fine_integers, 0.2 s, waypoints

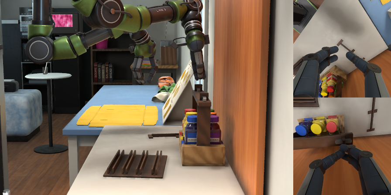R 621 90 257, 15 2 -99, -1 100 2, 0, tips 0 -2 142, 12 3 146, -12 3 146. L 430 301 220, 0 0 -100, 75 66 0, 18, tips 0 18 145, 12 -17 147, -12 -17 146. Base. Camera 475 -1487 425, -2 99 -15, 100 2 0
62053,8985,25739,-59,29894,327,0,0,-227,14180,1151,296,14605,-1151,268,14568,43014,30070,21987,13002,28551,6,1779,0,1778,14544,1151,-1713,14676,-1151,-1708,14627,0,0,0

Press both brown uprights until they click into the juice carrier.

62864,-1640,26064,-575,29394,1385,0,0,-575,14336,1151,401,14602,-1151,265,14533,43006,29969,21987,13002,28554,9,1810,0,1772,14521,1152,-1725,14671,-1151,-1634,14620,-19,75,2
